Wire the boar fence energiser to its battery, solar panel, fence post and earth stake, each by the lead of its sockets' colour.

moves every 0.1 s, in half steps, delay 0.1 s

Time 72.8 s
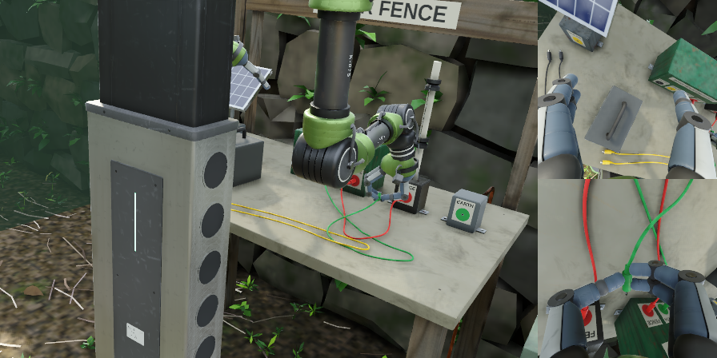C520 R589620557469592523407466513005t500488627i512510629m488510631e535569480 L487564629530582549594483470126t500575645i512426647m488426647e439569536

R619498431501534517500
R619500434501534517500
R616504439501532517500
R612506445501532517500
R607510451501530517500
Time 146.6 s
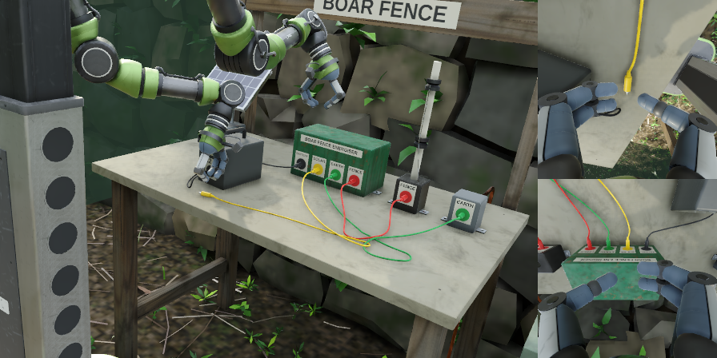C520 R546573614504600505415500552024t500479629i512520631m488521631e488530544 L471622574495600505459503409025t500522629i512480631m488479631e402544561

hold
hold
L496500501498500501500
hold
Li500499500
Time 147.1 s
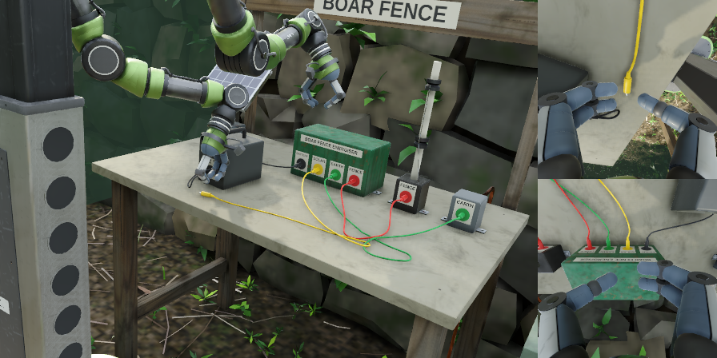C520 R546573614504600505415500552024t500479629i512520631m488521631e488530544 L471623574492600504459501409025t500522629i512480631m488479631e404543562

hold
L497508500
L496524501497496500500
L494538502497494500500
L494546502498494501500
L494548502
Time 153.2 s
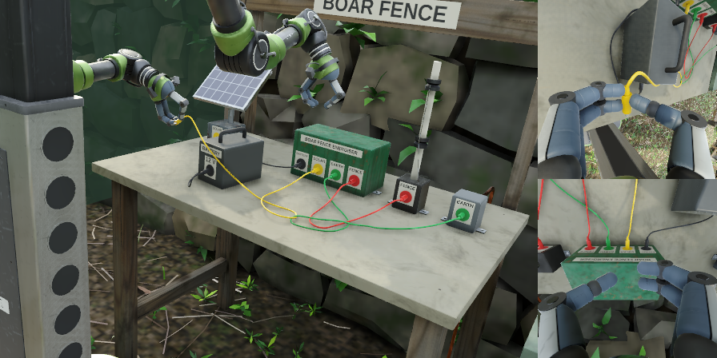C520 R546573614504600505415500552024t500479629i512520631m488521631e488530544 L444594618557581492564449443005t500511626i512489629m488488630e368551553

hold
R498490494
R496480488
R494474477495496497500
R492472465491494492500
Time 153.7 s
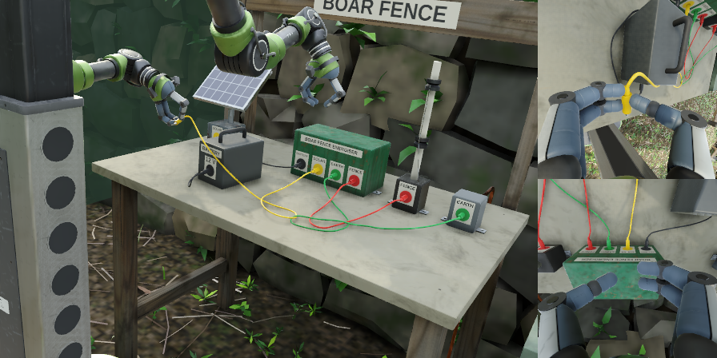C520 R545571613504600505414501552024t500479629i512520631m488521631e488530544 L444594618557582492564449443005t500511626i512489629m488488630e368551553

R491478448486492489500
R491486435481490487500
R492494424479488486500
R493504415476486486500
R494514410475486485500
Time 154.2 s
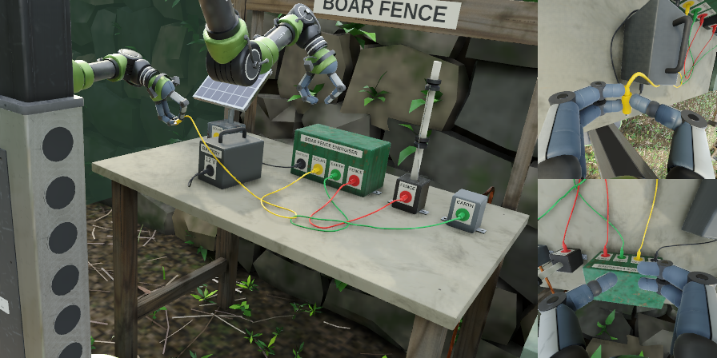C520 R544568600513599493411514544024t500479629i512520631m488521631e483537536 L444594618557582492564449443005t500511626i512489629m488488630e368551553

R494520407473486483500
R494526404475486482500
R494530401475486482500
R494536401473484483500
R494538401473484483500
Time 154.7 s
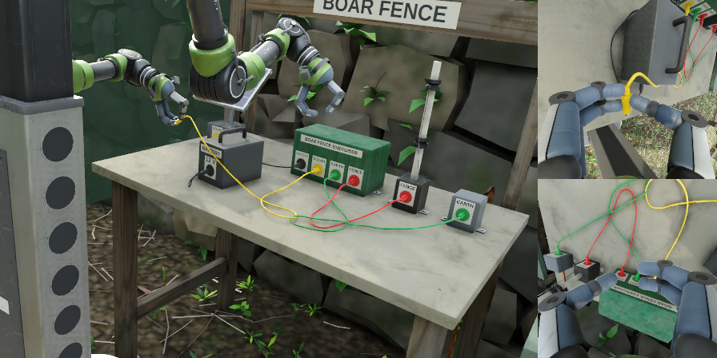C520 R543574581526594478410532531024t500479629i512520631m488521631e476545522 L444594618557582492564449443005t500511626i512489629m488488630e368551553

R496542403473484483500
R496544403475486482500
R497546407475486482500
R496546410476486483500
R497546417477488485500
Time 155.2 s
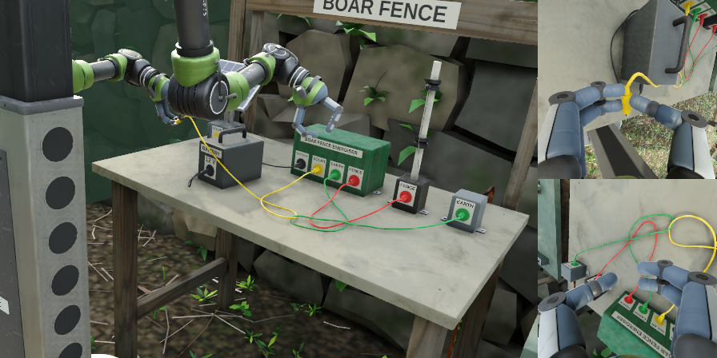C520 R543582561540585466413547514024t500479629i512520631m488521631e468550506 L444594618557582492564449443005t500511626i512489629m488488630e368551553

R498544424479488486500
R498540440484492490500
R497534456
R497524471496498495500
R498516481
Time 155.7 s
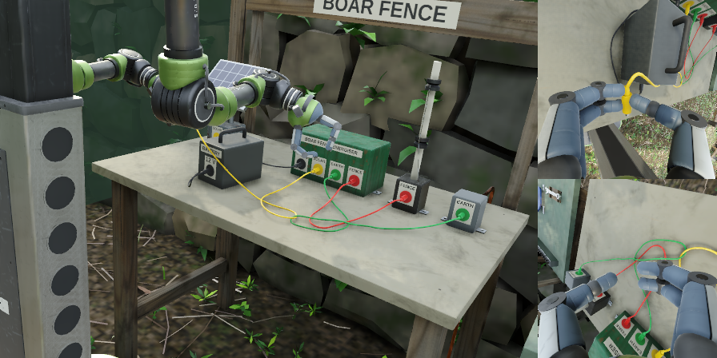C520 R543590550547578460415553505024t500479629i512520631m488521631e463551496 L444594618557582492564449443005t500511626i512489629m488488630e368551553

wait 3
R499500498
hold
hold
L499498498
R499498498
Re501508502 Le501508502
Re500514500 Le500514500
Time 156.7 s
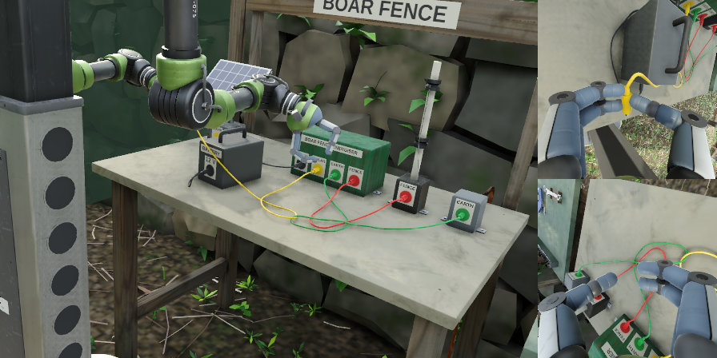C520 R543591549548578460416554505024t500479629i512520631m488521631e463551495 L444594618557582492564449443005t500511626i512489629m488488630e368551553

R499498498e500522500 L499498498e500522500
Re500526500 Le500526500
Re500530500 Le500530500
Re501534502 L499496498e501534502
Re501540502 Le501540502
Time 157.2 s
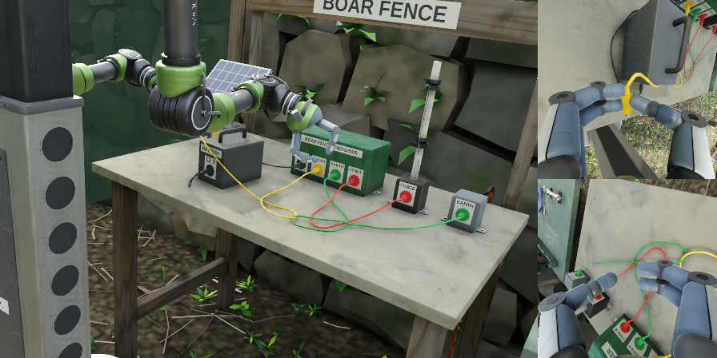C520 R543591549548578460416554505024t500479629i512520631m488521631e462556495 L444594618557582492564449443005t500511626i512489629m488488630e368556553

Re503544503 Le501544502
Re503548503 Le501548504
R499496498e502552506 Le502552506
Re504554507 Le502554506
Re504556507 Le504556507
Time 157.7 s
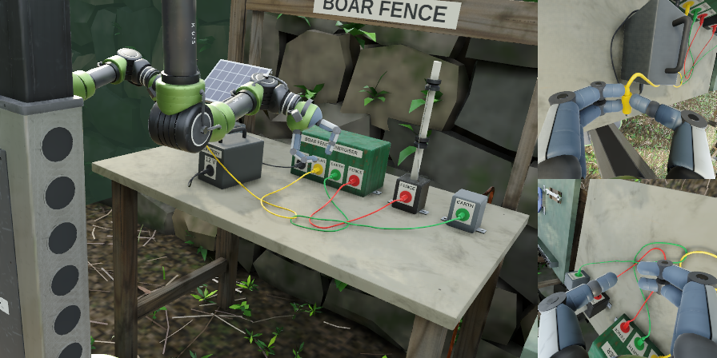C520 R543591549548578460416554505024t500479629i512520631m488521631e463566496 L444594618557582492564449443005t500511626i512489629m488488630e368566553

Re505556509 Le505556509
Re506556511 Le504556512
Re507556512 Le504556512
Re506556513 Le506556513
Re507556515 Le507556515
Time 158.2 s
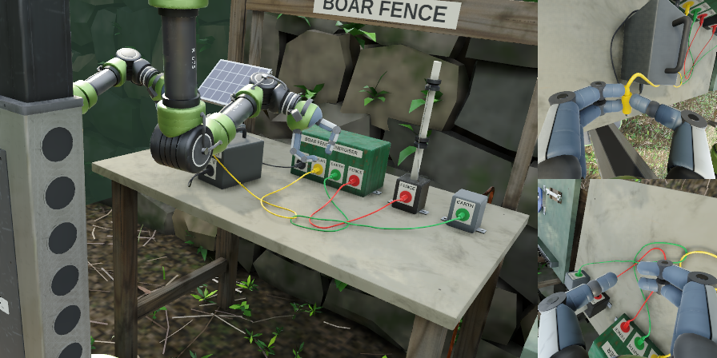C520 R543591549548578460416554505024t500479629i512520631m488521631e464577498 L444594618557582492564449443005t500511626i512489629m488488630e369578555

Re508556516 Le507556518
Re510556518 Le507556518
Re510554518 Le508556519
Re511554520 Le508554519
R500500497e511552520 L499500498e509554521
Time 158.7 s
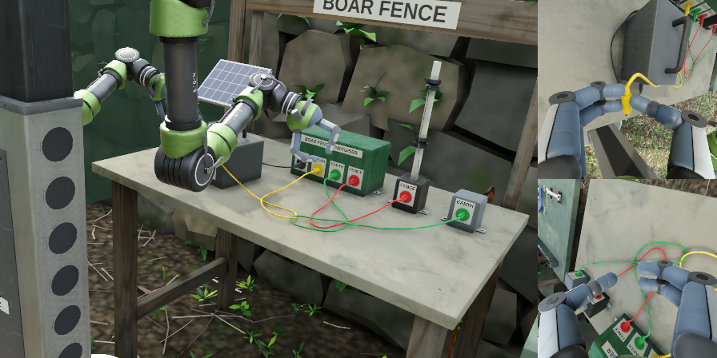C520 R543591549548578460416554505024t500479629i512520631m488521631e465586500 L444594618557582492564449443005t500511626i512489629m488488630e370587557

Re512552521 Le509552524
Re511548522 Le509550524
R499500498e511542520 Le509544521
Re510536518 Le508536519
Re507530515 Le507530515
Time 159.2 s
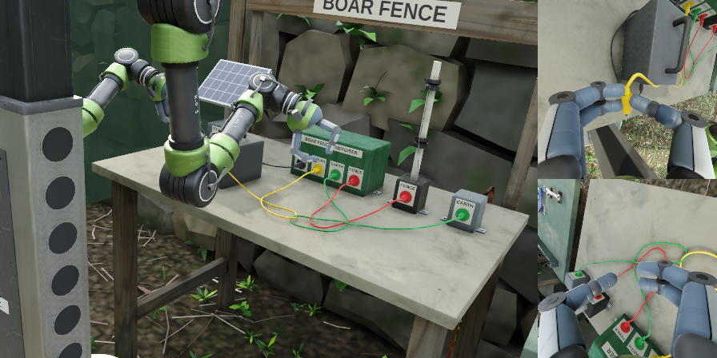C520 R543591549548578460416554505024t500479629i512520631m488521631e467598505 L444594618557582492564449443005t500511626i512489629m488488630e372598562

Re507524512 Le506524513
L499500498
Re504514507 Le504514507
hold
hold
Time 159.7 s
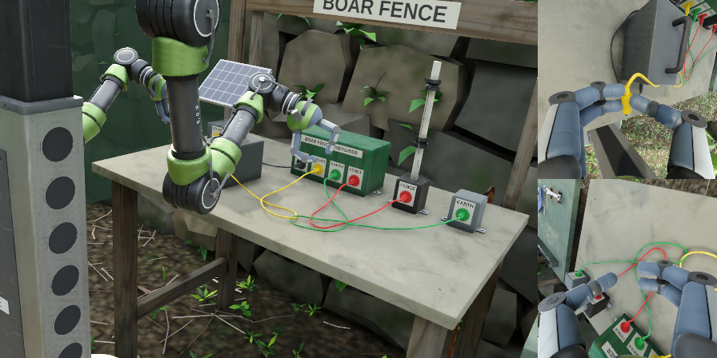C520 R543591549548578460416554505024t500479629i512520631m488521631e468602507 L444594618557582492564449443005t500511626i512489629m488488630e373602564

hold
hold
L501500502
L504500507502500499500
L507500515512502498500
L509500521523504497500
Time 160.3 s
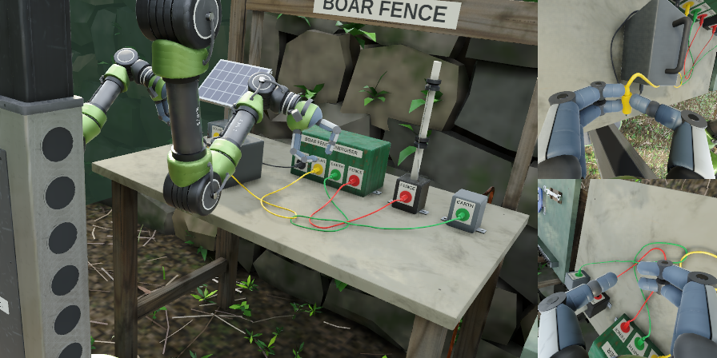C520 R543591549548578460416554505024t500479629i512520631m488521631e468602507 L444594619558581492564449442005t500511626i512489629m488488630e373602565

L512502527535504495500
L515504534543506493500
L516506541549508494500
L518508547553510495500
L520510553556512496500
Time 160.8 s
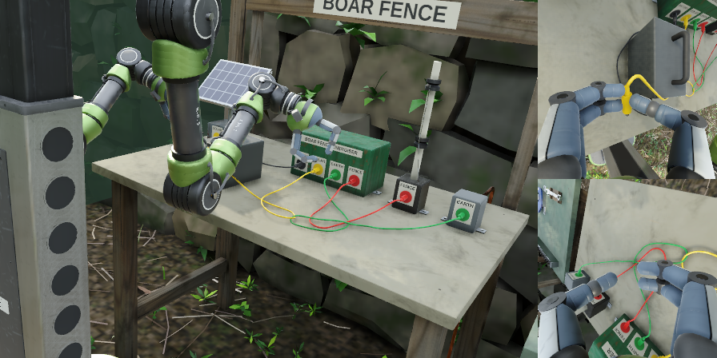C520 R543591549548578460416554505024t500479629i512520631m488521631e468602507 L447595626560579511560464428005t500511626i512489629m488488630e374602565

R499500498 L521512558560514498500
L521512560563518498500
L522514562564520499500
L521516563565522501500
L519516562565524504500
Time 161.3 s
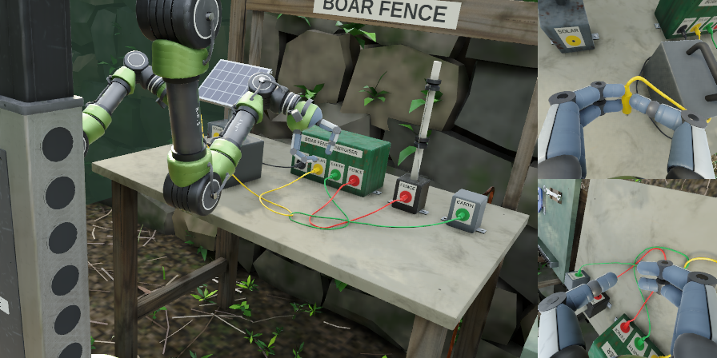C520 R543591549548578460416554505024t500479629i512520631m488521631e468602507 L452597639564568535550497413005t500511626i512489629m488488630e375602566

L518518560565526507500
L517518559564528509500
L517518556564532512500
L513518554561532515500
L512518552560534516500t500492496i500507496m500509495
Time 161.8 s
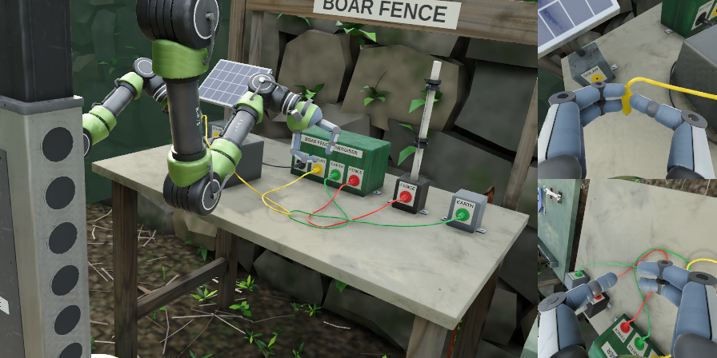C520 R543591549548578460416554505024t500479629i512520631m488521631e468602507 L455601650569554549534535413005t500511626i512489629m488488630e376601569

L509518549558536517500
L508518548556538519500
L507520543555540520500
L504520540552542522500
L502518537550544524500
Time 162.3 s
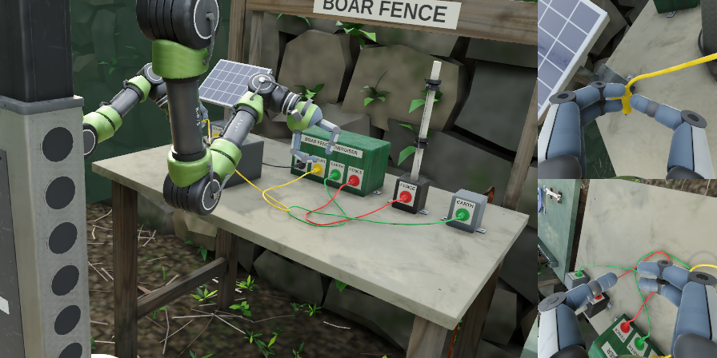C520 R543591549548578460416554505024t500479629i512520631m488521631e468602507 L458605662577541549504573432005t500511626i512489629m488488630e379599575

L499518534549544525500
L498518533546546525500
L498520530544546526500
L497518528543548527500
L495518525541550528500
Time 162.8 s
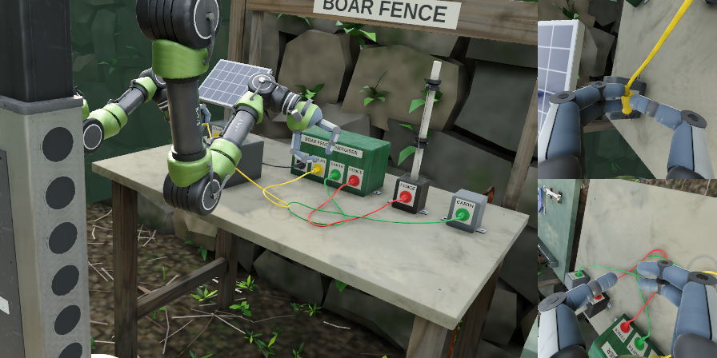C520 R543591549548578460416554505024t500479629i512520631m488521631e468602507 L458609668584541536473589463005t500511626i512489629m488489630e382597581

L495518522538550531500
L492518519537552532500
L493518516534552532500
L490518513532554533500
L490518510529554533500
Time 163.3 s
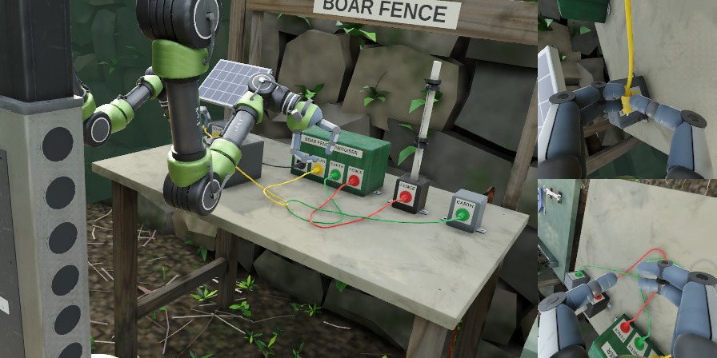C520 R543591549548578460416554505024t500479629i512520631m488521631e468602507 L457613672584552518447585501005t500511626i512489629m488489630e385593588

L491518508525556534500
L489518506523554535500
L491518505519554533500
L491518502517552533500
L493518501512550531500
